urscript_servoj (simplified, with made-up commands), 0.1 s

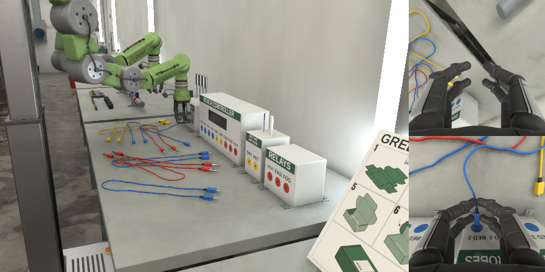R joints -30 10 51 42 134 128 74, 515 54 55, 0 0 -100, -1 100 0, 0, tips 18 -7 146, 18 6 146, -18 13 146, -18 -13 146. L joints 24 -14 83 46 65 -154 -91, 467 371 146, 0 0 -100, 67 74 0, 22, tips 18 19 147, 18 -19 147, -18 -19 147, -18 19 147. Torso joints 756. Base. Camera 47 -1462 454, 34 89 -29, 93 -36 0
right: servoj([-0.5256, 0.1741, 0.8896, 0.7260, 2.3438, 2.2320, 1.2866])
right: rq_move(255)
right: set_thumb([0.018, -0.007, 0.146])
right: set_index([0.018, 0.006, 0.146])
right: set_middle([-0.018, 0.013, 0.146])
right: set_ring([-0.018, -0.013, 0.146])
left: servoj([0.4210, -0.2447, 1.4455, 0.8090, 1.1327, -2.6812, -1.5908])
left: rq_move(211)
left: set_thumb([0.018, 0.019, 0.147])
left: set_index([0.018, -0.019, 0.147])
left: set_middle([-0.018, -0.019, 0.147])
left: set_ring([-0.018, 0.019, 0.147])
set_torso([0.756])
set_base([0.000, 0.000, 0.0000])

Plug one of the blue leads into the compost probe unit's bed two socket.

right: servoj([-0.5225, 0.1837, 0.8896, 0.7208, 2.3412, 2.2352, 1.2820])
right: rq_move(254)
right: set_thumb([0.018, -0.004, 0.145])
right: set_index([0.018, 0.002, 0.145])
right: set_middle([-0.018, 0.008, 0.144])
right: set_ring([-0.018, -0.008, 0.145])
left: servoj([0.4205, -0.2422, 1.4436, 0.8074, 1.1321, -2.6807, -1.5909])
